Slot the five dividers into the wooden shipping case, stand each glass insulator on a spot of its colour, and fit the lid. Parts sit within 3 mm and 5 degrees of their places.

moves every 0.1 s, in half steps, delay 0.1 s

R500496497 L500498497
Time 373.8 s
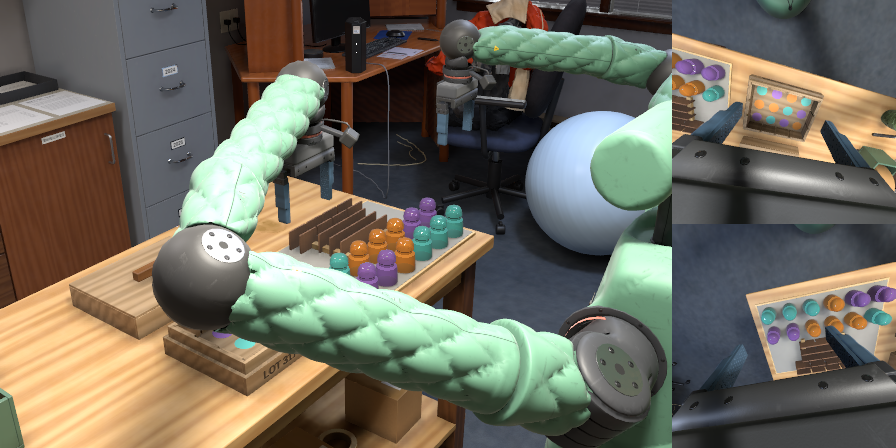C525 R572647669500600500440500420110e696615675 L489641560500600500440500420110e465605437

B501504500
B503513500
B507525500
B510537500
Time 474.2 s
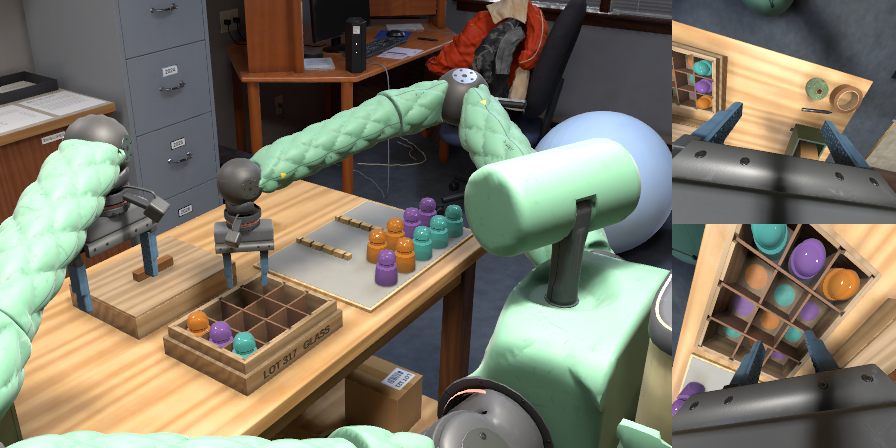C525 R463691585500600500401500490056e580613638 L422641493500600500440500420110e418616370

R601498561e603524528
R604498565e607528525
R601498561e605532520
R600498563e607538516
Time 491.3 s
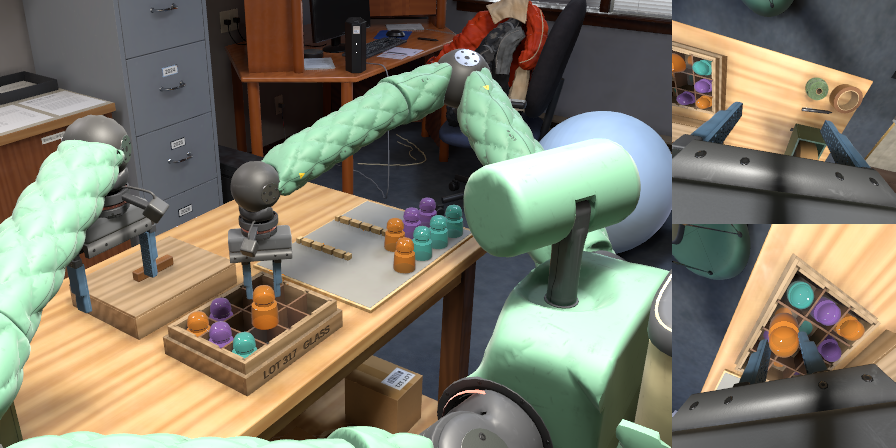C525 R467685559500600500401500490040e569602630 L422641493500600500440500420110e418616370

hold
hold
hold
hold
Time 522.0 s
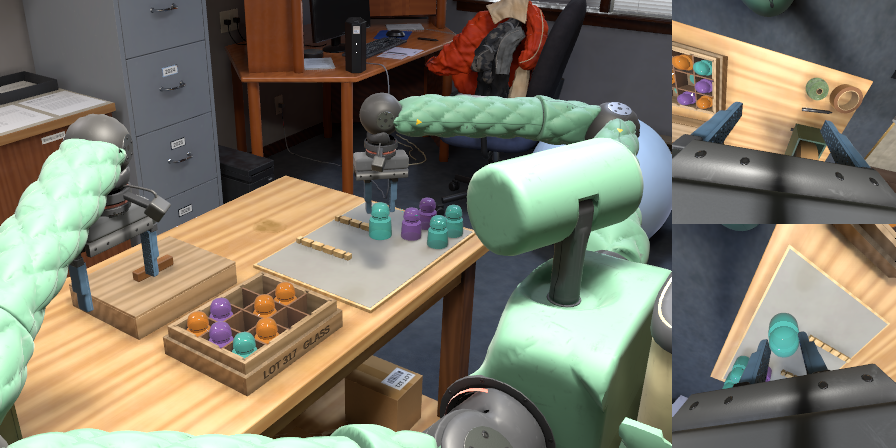C525 R522676628500600501401500490040e645630642 L422641493500600500440500420110e418616370

R414496420e392446510
R415496421e391450505
R415496421e386452500
R414496422e384456497
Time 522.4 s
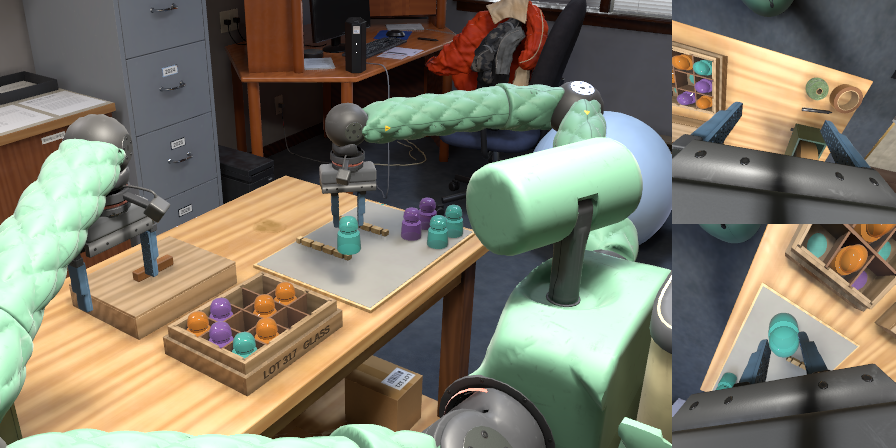C525 R504676612500600501401500490040e624620643 L422641493500600500440500420110e418616370

R413496421e381458493
R414496422e381462489
R414496422e379468485
R414496422e380470479
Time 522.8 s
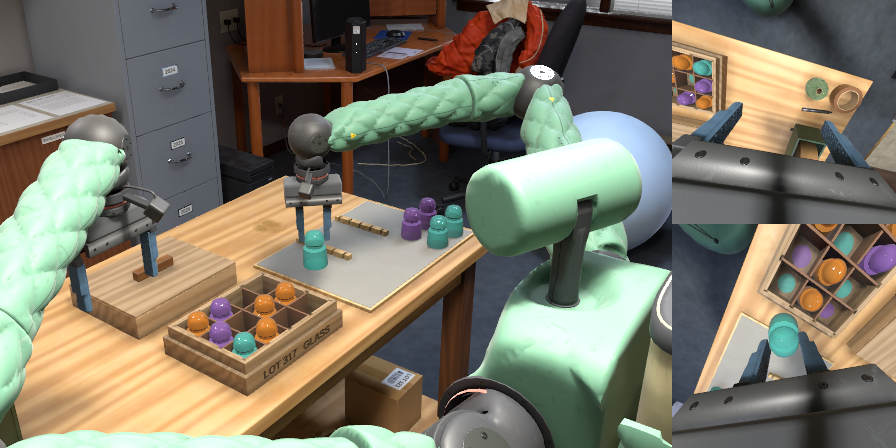C525 R486676597500600501401500490040e601611640 L422641493500600500440500420110e418616370

R416496423e382474475
R416496423e380478470
R416498423e381484468
R422506429e389492466
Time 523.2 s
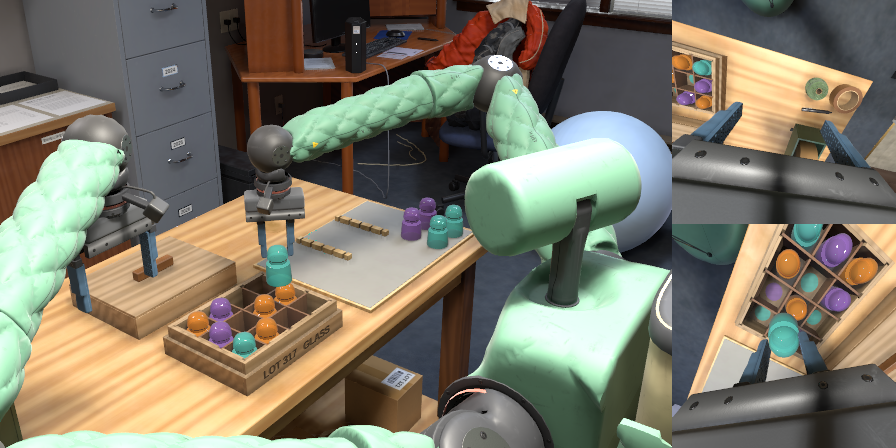C525 R469676581500600501401501490040e579605634 L422641492500600500440500420110e418616370

R433520439e402502470
R455532458e426512481
R477534479e452518492
R493526492e471518498
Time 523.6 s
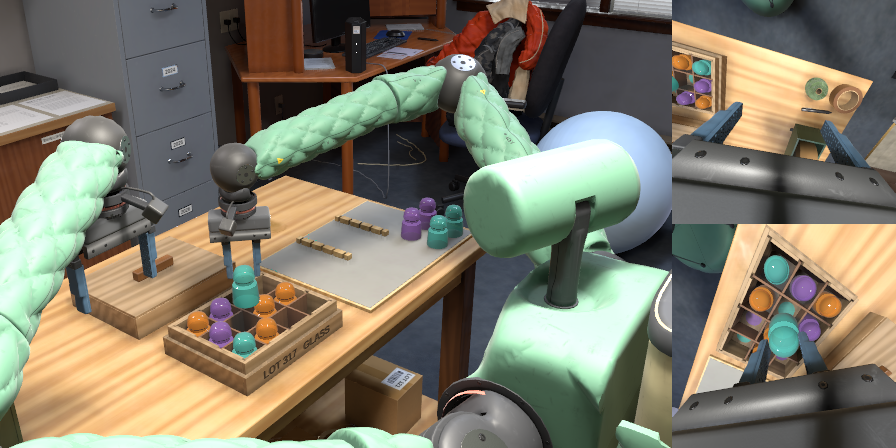C525 R457681570500600501401501490040e566605630 L422641492500600500440500420110e418616370

R502514501e484516500
Re487510500
hold
hold
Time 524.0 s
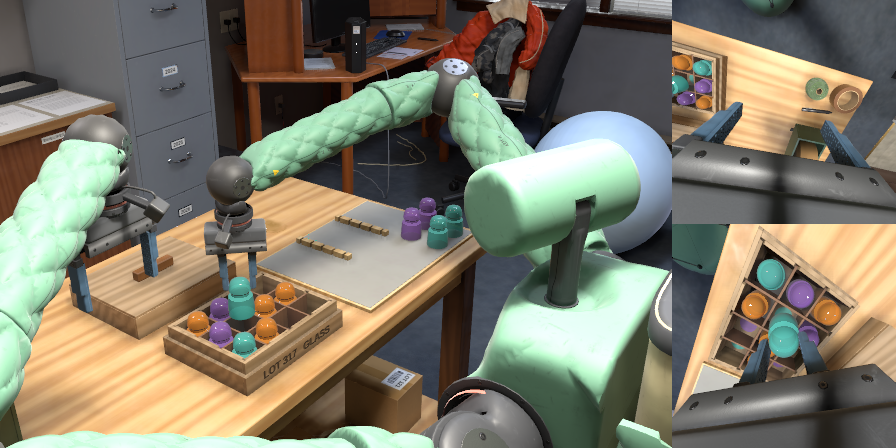C525 R455685569500600501401500490040e564606630 L422641492500600500440500420110e418616370

hold
hold
R505496503
R507496504
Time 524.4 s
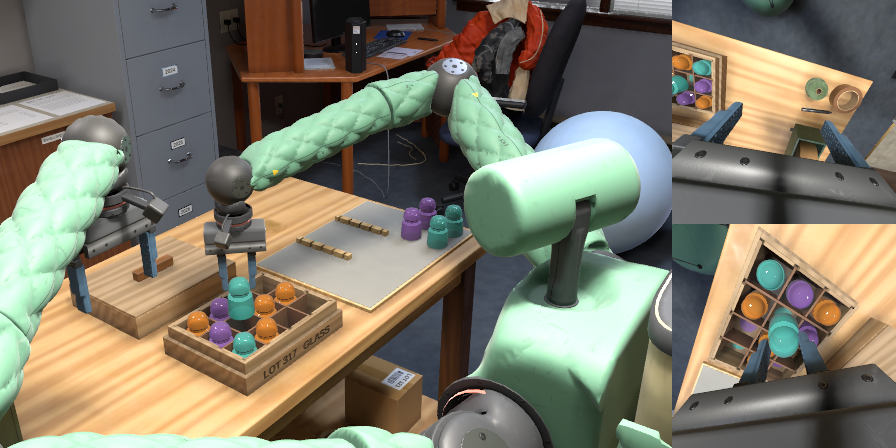C525 R455685569500600501401500490040e564606630 L422641492500600500440500420110e418616370

hold
R504496502
hold
hold
R503508499
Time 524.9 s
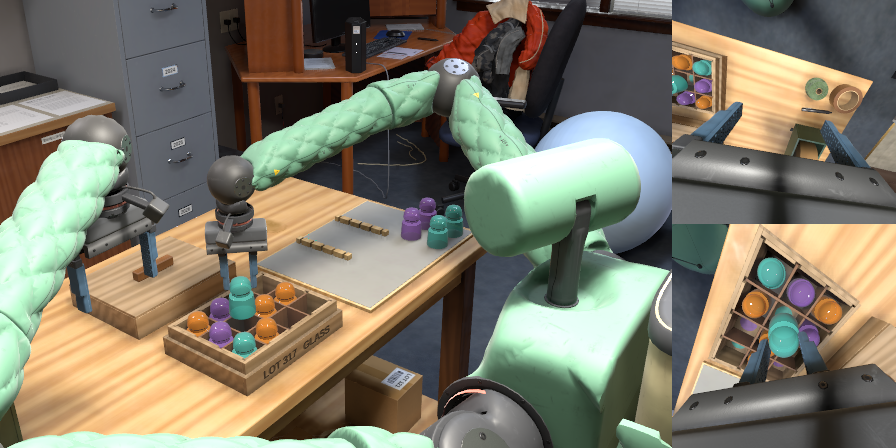C525 R456685570500600501401500490040e564606630 L422641492500600500440500420110e418616370

R503520499
R503526499
R502526501
R503534499e483520502
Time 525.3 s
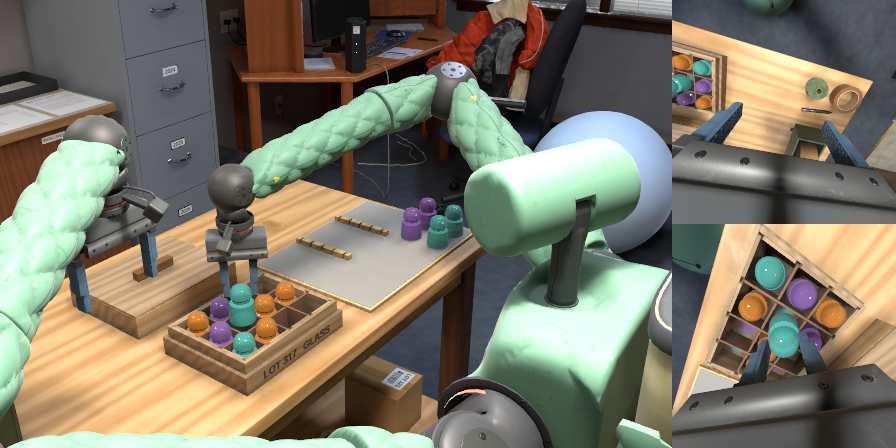C525 R455689569500600501401500490040e564608631 L422641492500600500440500420110e418616370

R504542500e480524503
R504546500e480524503
R502542501
R502530501
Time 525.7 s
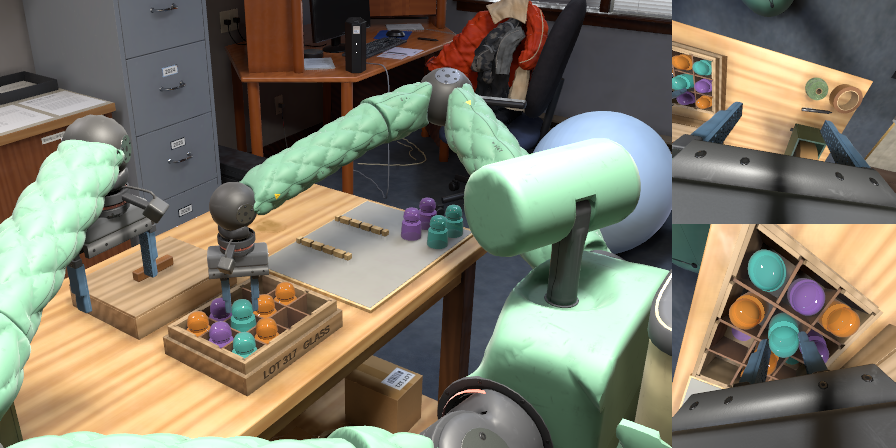C525 R456700570500600501401500489040e561612632 L422641492500600500440500420110e418616370

R503518499
hold
R504500500
hold
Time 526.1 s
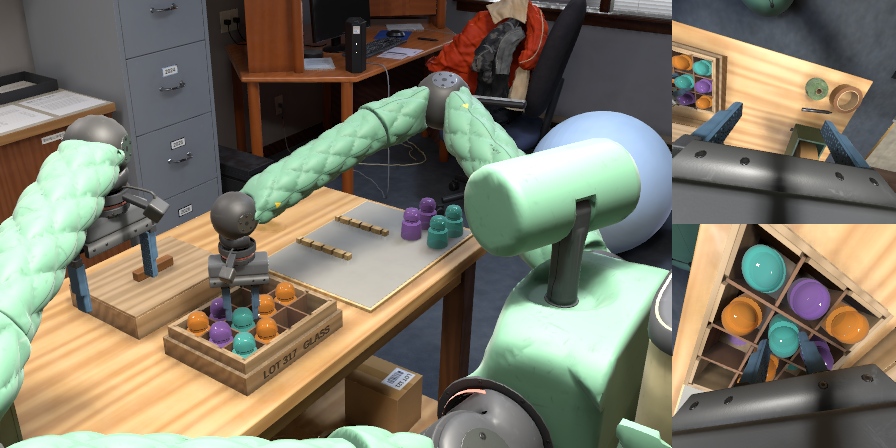C525 R456702570499600501401499490040e561614632 L422641492500600500440500420110e418616370

hold
R502496501500500500500
hold
hold
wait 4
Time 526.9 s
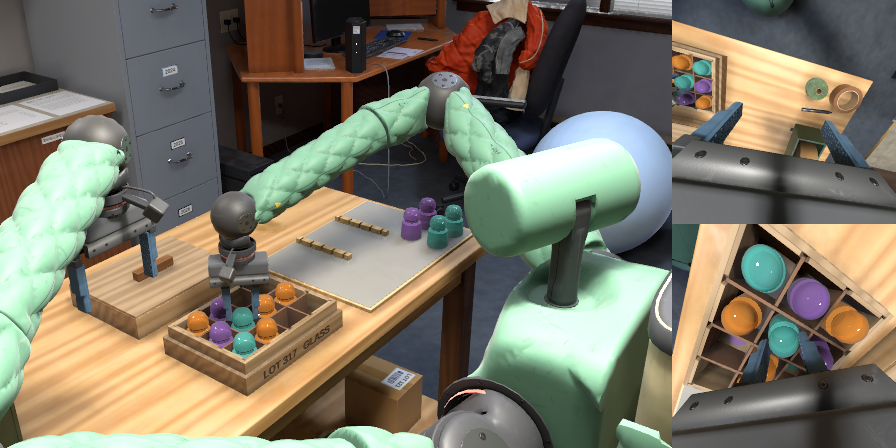C525 R455702570499600501401500490040e561614632 L422641492500600500440500420110e418616370

hold
R503498499500500500516
hold
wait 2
R504494502
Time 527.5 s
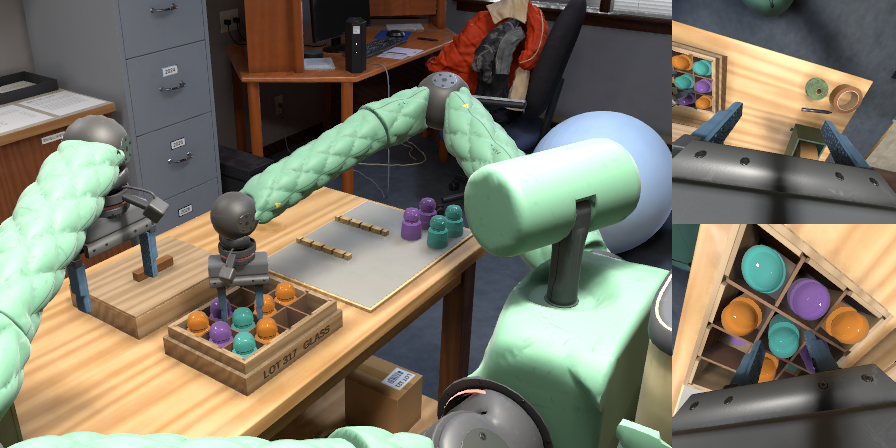C525 R455702569500600501401500490056e561614632 L422641492500600500440500420110e418616370

R504478502
R507462504498500499500
R517450516
R532452533
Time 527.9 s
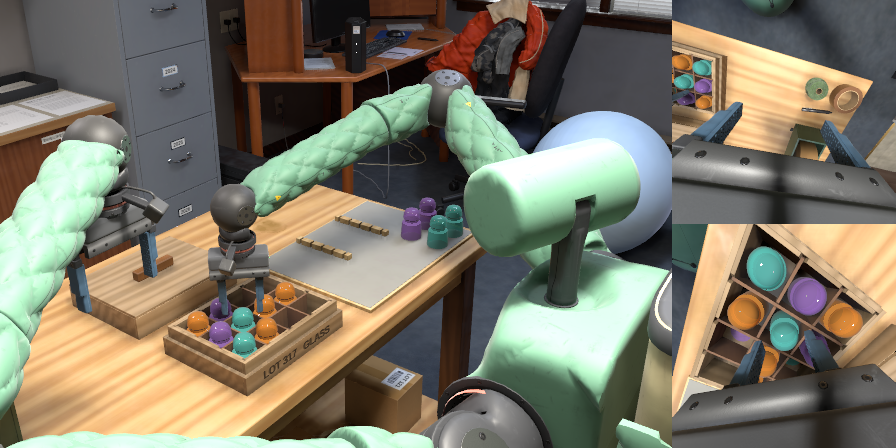C525 R457696571500600500401500490056e564612633 L422641492500600500440500420110e418616370

R554462561e566498522
R568476580e583504526
R575486588
R577494589
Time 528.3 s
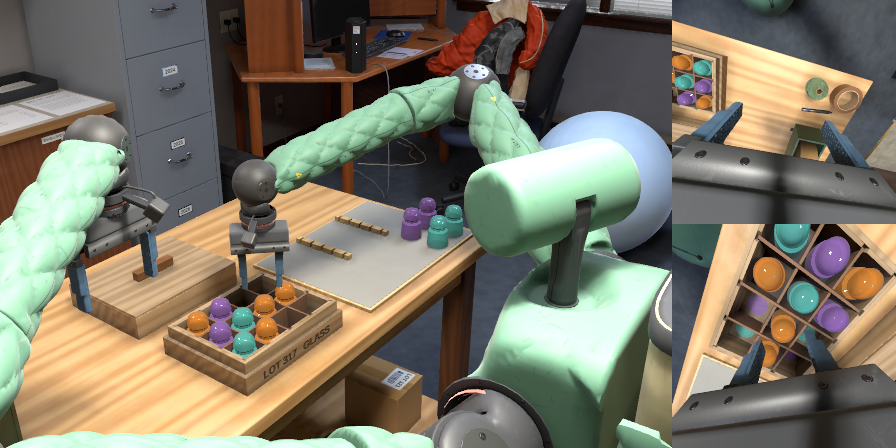C525 R467691583500600500401500490056e577611636 L422641492500600500440500420110e418616370

R578498592
R577498589e591528521
R576496586e589526516
R577496589e593530513
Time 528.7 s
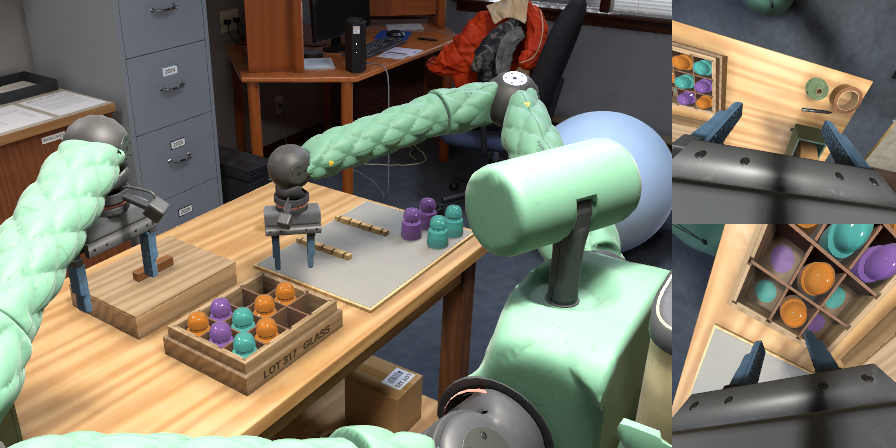C525 R484691603500600500401500489056e603618643 L422641492500600500440500420110e418616370

R578498592e589536511
R576498591e587536508
R577496589e580536504
R577498589e581536501
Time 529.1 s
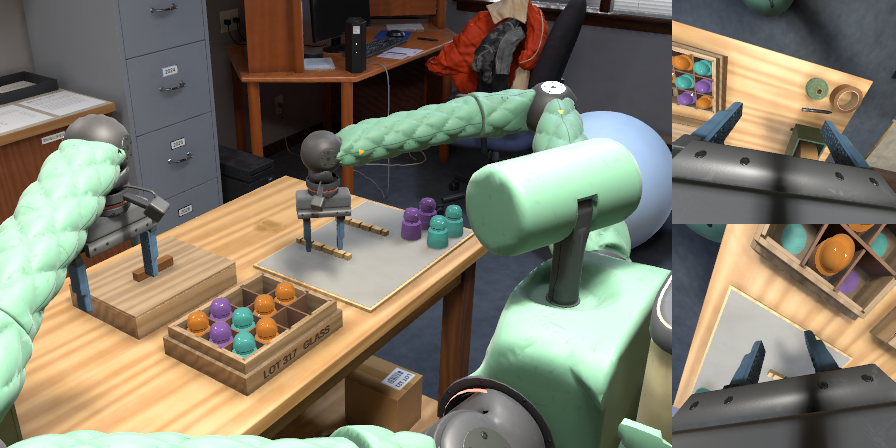C525 R498691620500600499401500489056e619624645 L422641493500600500440500420110e418616370

R577496589
R575496588
R575496588
R574498587e561534492
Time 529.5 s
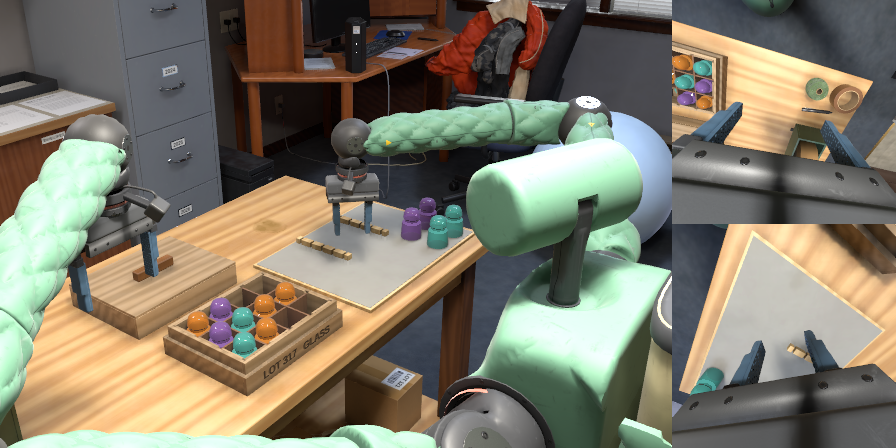C525 R513691638500600499401500490056e638632644 L422641493500600500440500420110e418616370

R575498585e556526489
R575496585
R575496588503500499500
R575496588
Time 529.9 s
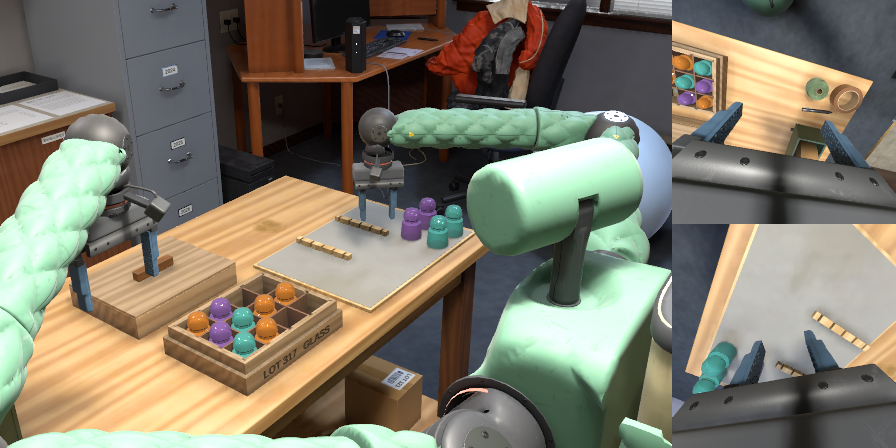C525 R530691659500600500401500489056e656642641 L423641493500600500440500420110e418616370

R576498586
R574500583e533520488
R563502572
R552502560
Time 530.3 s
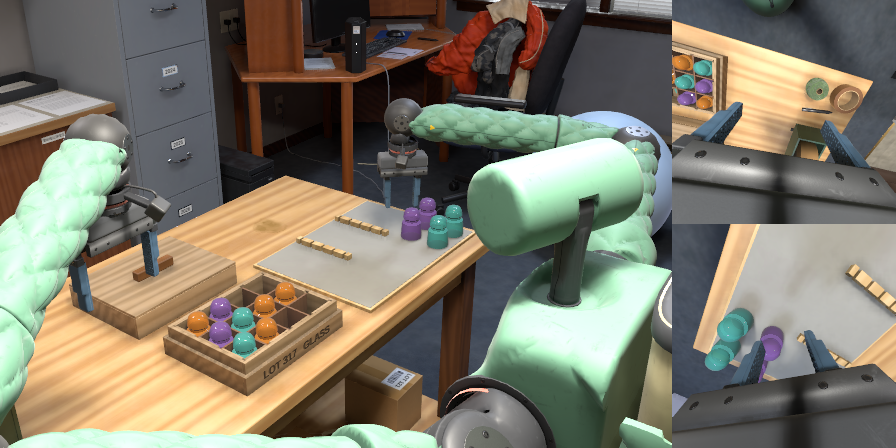C525 R544691675500600500401500489056e664647638 L423641493500600500440500420110e418616370

R536508539
R522510523
R509506509
hold
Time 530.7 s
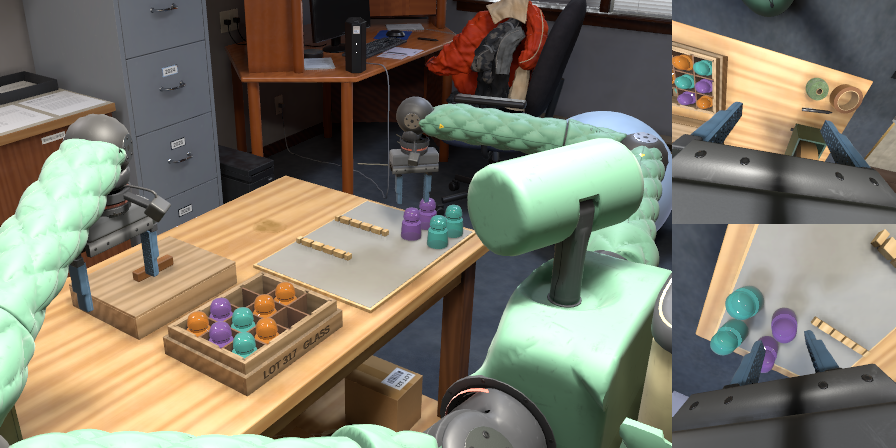C525 R550694683500600500401500489056e668651636 L422641493500600500440500420110e418616370

hold
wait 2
R500496496
R498494492
hold
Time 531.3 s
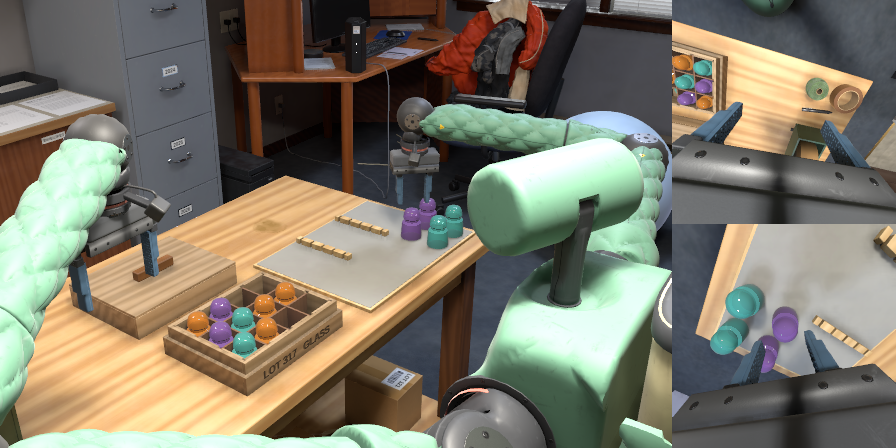C525 R550694683500600500401500489056e668651636 L422641493500600500440500420110e418616370

hold
hold
R499508497
R499520497
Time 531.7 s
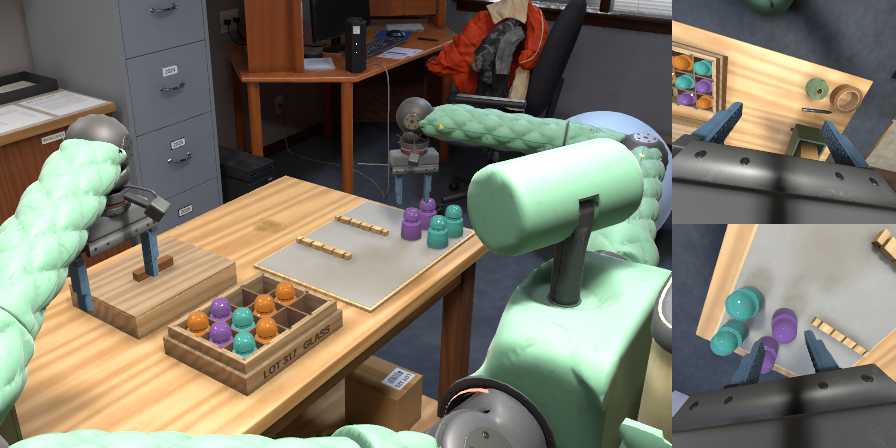C525 R550694682500600500401500489056e668651637 L422641493500600500440500420110e418616370

R499532497
R499532497
R500526496
R502514496500500500460
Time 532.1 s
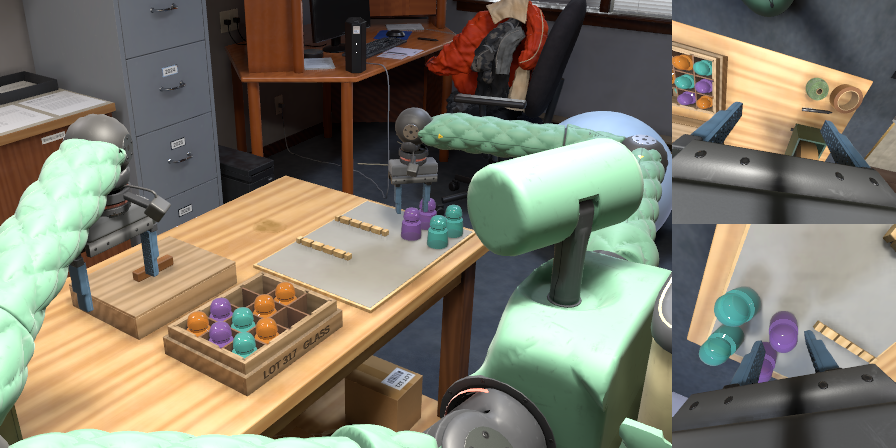C525 R550701682500600500401500489056e668652637 L422641493500600500440500420110e418616370

R501506498500500500460
R501502498500500500460
R499498497500500500460
R501498498500500500490
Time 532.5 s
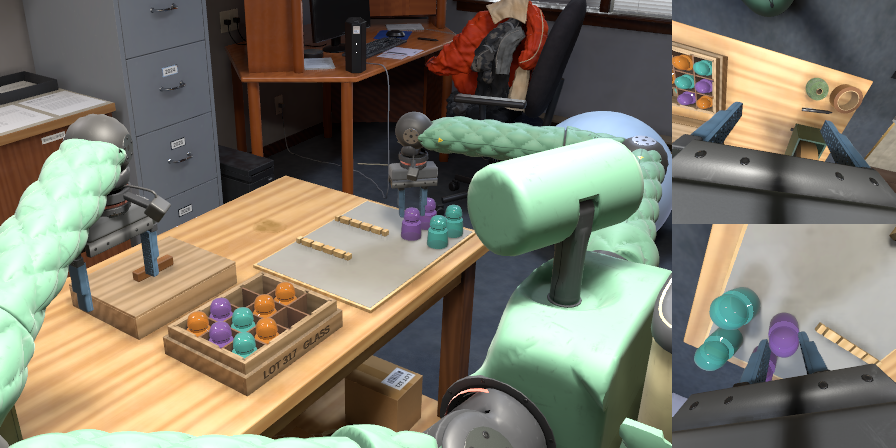C525 R550702682500600500401500489040e668653637 L422641493500600500440500420110e418616370

R501498498500500500490
R501498498500500500490
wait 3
R500478496
R500456496
R498422495e486474504
R496398491e481468506
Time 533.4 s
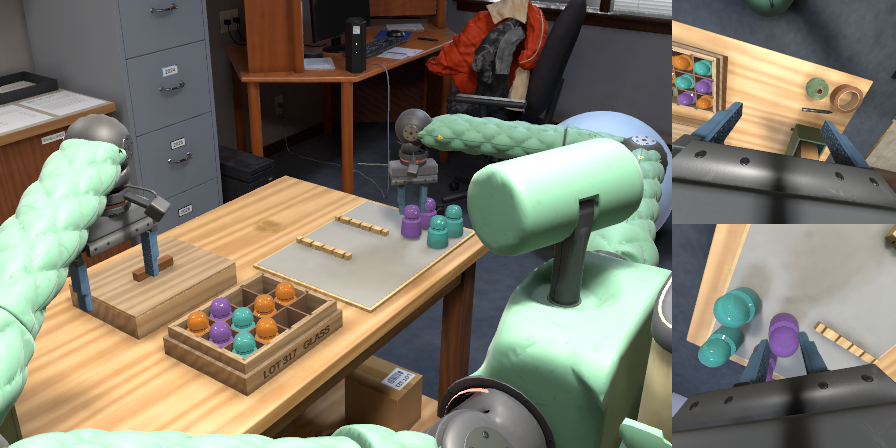C525 R550699682500600500401500489040e668652637 L422641493500600500440500420110e418616370

R486396475e476464507
R473414454e470464509
R455440431e465464511
R444460413e459464512
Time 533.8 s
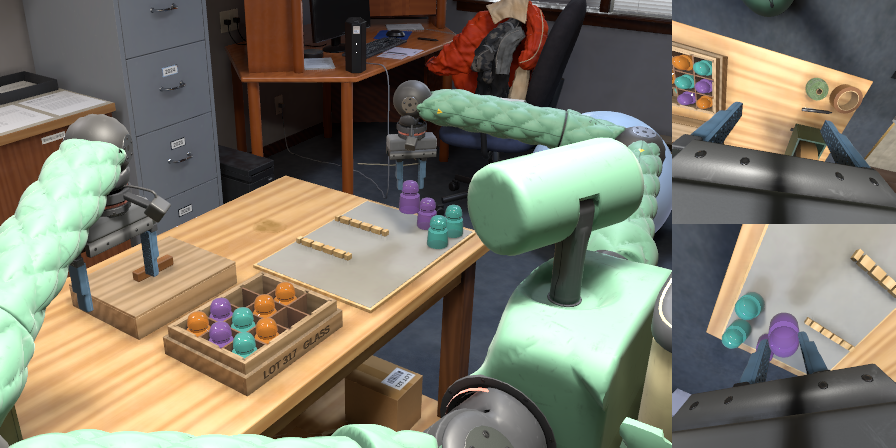C525 R546679676500600500401500489040e664645638 L422641493500600500440500420110e418616370

R437480405e457466513
R437488401e452464513
R437496398e450466514
R437496398e445462514
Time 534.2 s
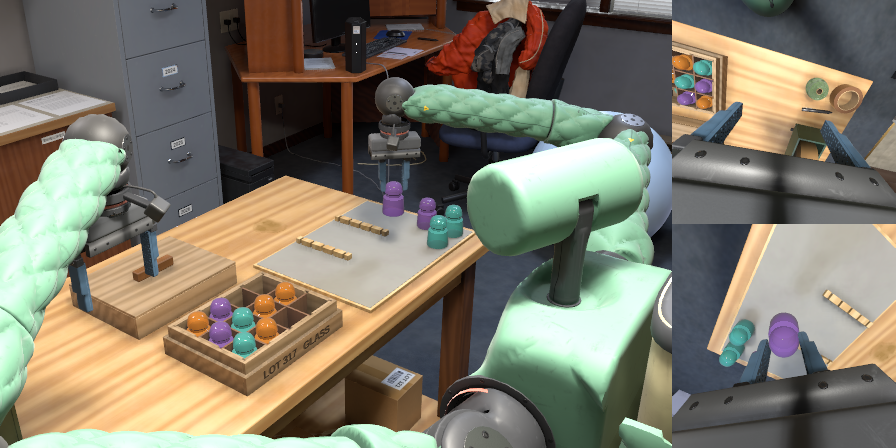C525 R535676660501600500401501489040e658640639 L422641493500600500440500420110e418616370

R436496400e436460513
R436496400e434458512
R436498400e428458511
R436496400e422456510
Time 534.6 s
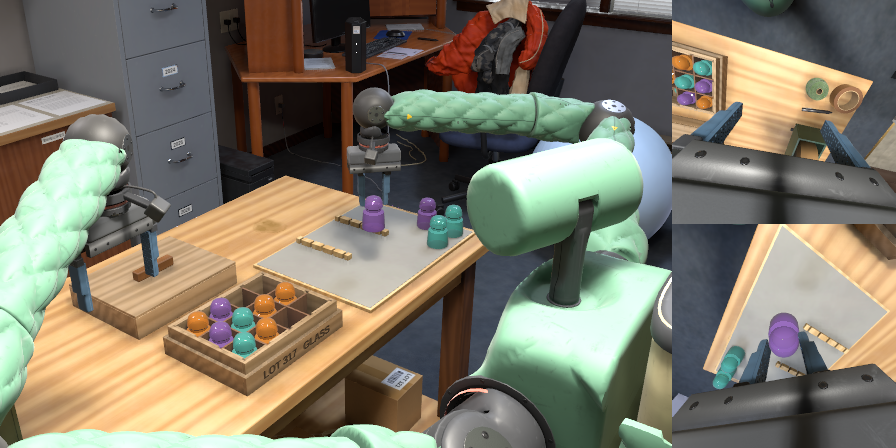C525 R522676640500600500401501489040e648632641 L422641493500600500440500420110e418616370

R437496401e417456507
R435496397e413454506
R435496397e406454502
R436496400e402456500
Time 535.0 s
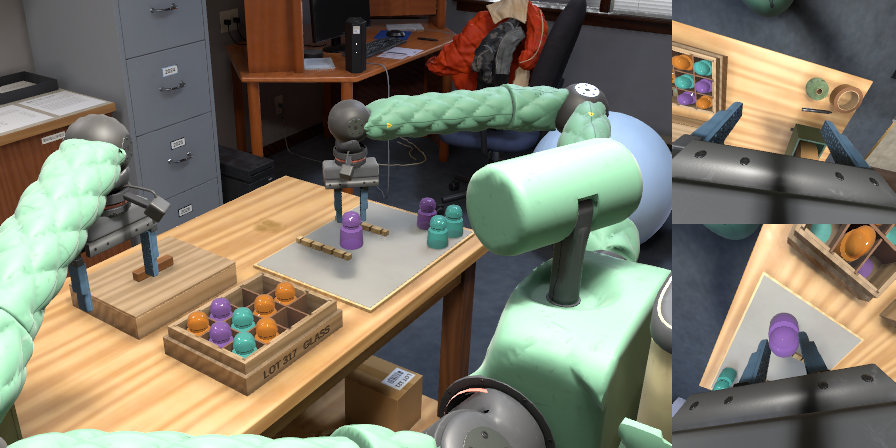C525 R509676619501600500401501489040e633623643 L422641493500600500440500420110e418616370

R437496398e398456495
R436496400e396458492
R437498401e393462488
R436498400e390462484
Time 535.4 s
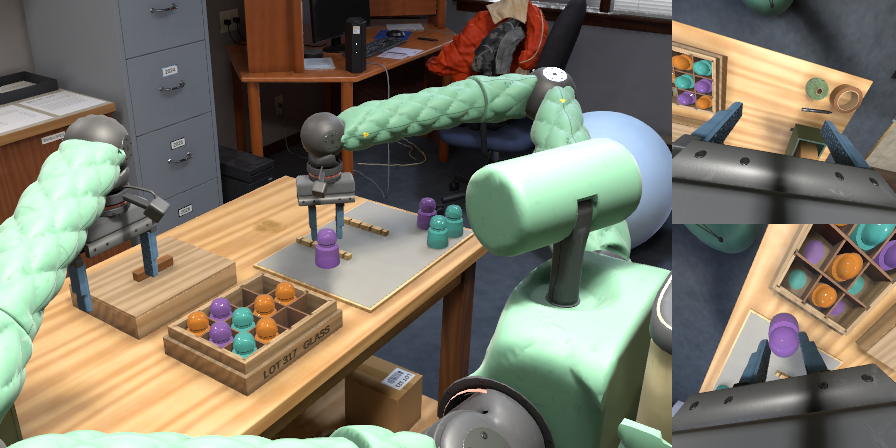C525 R496676599501600500401501489040e614614641 L422641493500600500440500420110e418616370

R437500401e389464479
R441504407e394472477
R451518422e406486481
R463534442e421500487
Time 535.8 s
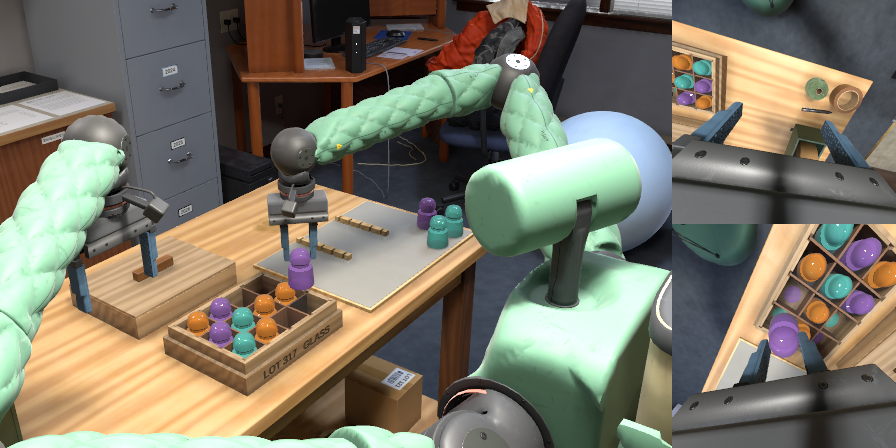C525 R483677580501600501401501489040e594606637 L422641492500600500440500420110e418616370

R482536470
R495528488
R503514499
hold
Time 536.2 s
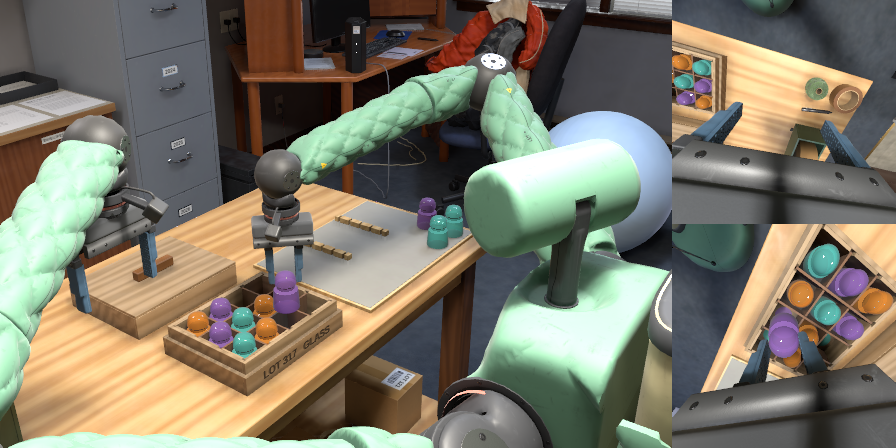C525 R477684571501600500401501489040e584606636 L422641492500600500440500420110e418616370

R503496499
hold
hold
hold
